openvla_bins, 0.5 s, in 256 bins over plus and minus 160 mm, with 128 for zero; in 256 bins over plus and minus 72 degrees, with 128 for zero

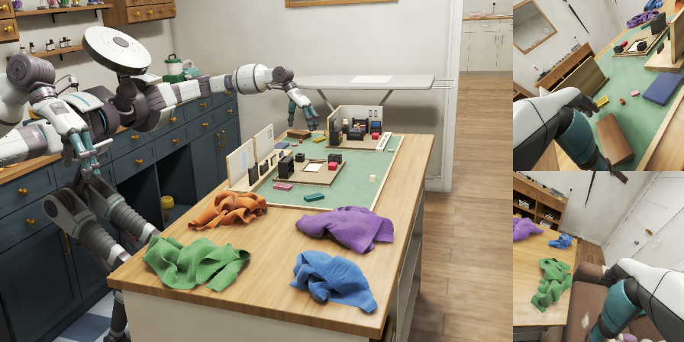R -427 -10 1207, 8 94 34, 68 20 -71, 119, tips 21 -14 152, 30 130 154, 6 130 155. L 208 -213 2319, 8 94 34, -70 -19 69, 115, tips 21 9 153, 34 -126 155, 9 -126 155. Base. Camera 670, -7 -94 -34

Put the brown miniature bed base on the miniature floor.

128 128 128 128 128 128 255 128 128 128 128 128 128 128 128 128 118 148 127 127 128 129 246 128 128 128 128 128 128 128 128 128 128 128 128
